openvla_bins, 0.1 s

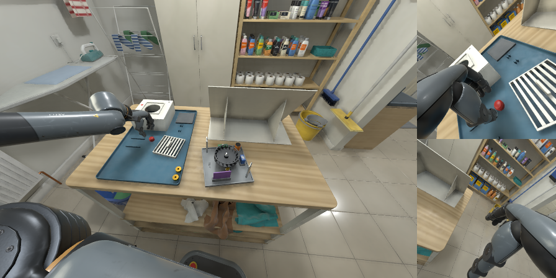R 488 4 193, 0 70 72, 25 -69 68, 96, tips 17 -13 122, 29 106 123, 6 107 125, -18 107 121. L -288 -40 651, 0 70 71, -21 70 -69, 36, tips 17 -21 123, 26 -73 125, 6 -73 125, -13 -40 67. Base. Head 15 45. Camera 512, 0 -70 -71

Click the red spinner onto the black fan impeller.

128 128 128 128 128 128 255 128 128 128 128 128 128 128 128 128 128 128 128 128 131 135 128 128 128 97 128 128 128 128 128 128 128 128 128 128 128 128 128 128 128 128 128
